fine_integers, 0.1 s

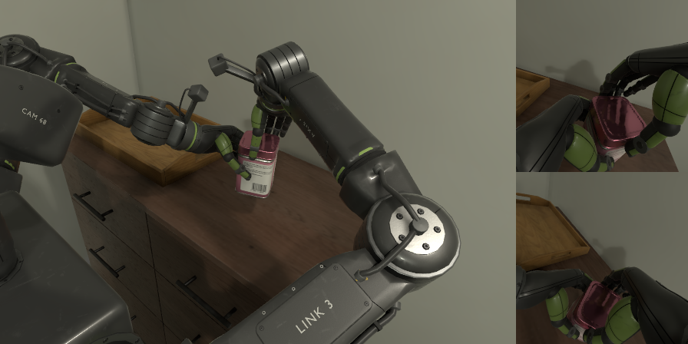R 502 38 1009, -5 17 -98, 87 49 4, 76, tips 16 3 124, 21 94 125, 4 94 125, -13 93 121, -28 90 109. L 498 46 959, 34 -72 -61, -90 -43 0, 68, tips 7 -9 124, 19 -91 126, 3 -92 126, -13 -91 121, -28 -103 103. Camera 4 -365 1338, 66 53 -53, 65 -76 5
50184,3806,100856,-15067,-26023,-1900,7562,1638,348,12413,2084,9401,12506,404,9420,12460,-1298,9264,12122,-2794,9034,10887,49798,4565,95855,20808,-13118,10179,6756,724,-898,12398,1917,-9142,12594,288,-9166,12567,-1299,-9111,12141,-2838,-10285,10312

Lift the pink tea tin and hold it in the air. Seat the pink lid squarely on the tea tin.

50188,3814,100543,-14996,-26036,-1717,6288,1638,248,12413,2084,9501,12506,404,9520,12460,-1298,9364,12122,-2727,9088,10824,49771,4445,96048,20729,-13238,10287,5305,1731,-4804,11594,2008,-7351,12604,456,-7376,12364,-1268,-8484,12161,-2811,-10386,10260
